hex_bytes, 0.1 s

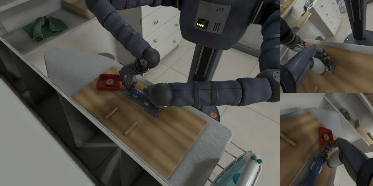R -79 602 535, 0 100 0, -82 0 58, 18, tips 14 30 124, 24 63 125, 6 64 125, -10 43 56, -22 42 51. L 44 602 426, 0 100 0, 15 0 -99, 18, tips 15 -29 124, 24 -62 125, 7 -64 125, -10 -43 56, -22 -42 51. Base. Camera 1536, -4 78 63, 100 5 0

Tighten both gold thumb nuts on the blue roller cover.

80080080080080079FF597F37B281380682680780082C80D8008008008008008007FB7FE8028017FD7A0F3F7FC83680C80C7F08068017D380C800800800800800800800800800
